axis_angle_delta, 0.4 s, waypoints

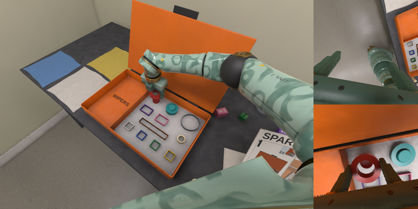R 561 -155 68, 10 -12 -99, -79 -62 0, 61. L 438 364 401, 0 0 -100, 0 -100 0, 110. Base. Head -17 54. Camera 118 -21 617, 56 -17 -81, -29 -96 0

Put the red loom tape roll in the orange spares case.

right position: 0.1 -0.2 -0.2; rotation: -0.13 -0.97 0.21 0.2; gripper: 5.5
left position: 0.0 0.0 0.0
base: 0.0 0.0 0.0
head: 0.1 0.0
